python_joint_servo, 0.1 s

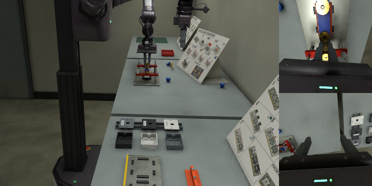R joints 146 45 -145 94 -79 35 129, 494 -350 1155, 0 0 -100, -10 -100 0, 79. L joints 109 30 -126 126 -59 -2 -98, 344 114 929, 1 0 -100, -99 15 -1, 12. Torso joints 784. Base. Camera 334 -1593 1390, -2 93 -36, 100 3 2
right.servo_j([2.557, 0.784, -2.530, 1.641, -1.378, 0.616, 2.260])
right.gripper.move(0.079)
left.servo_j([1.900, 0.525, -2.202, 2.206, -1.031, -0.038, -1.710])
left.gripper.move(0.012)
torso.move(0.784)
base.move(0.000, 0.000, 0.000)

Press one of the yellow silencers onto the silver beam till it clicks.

left.servo_j([1.894, 0.525, -2.206, 2.200, -1.027, -0.042, -1.716])
left.gripper.move(0.001)
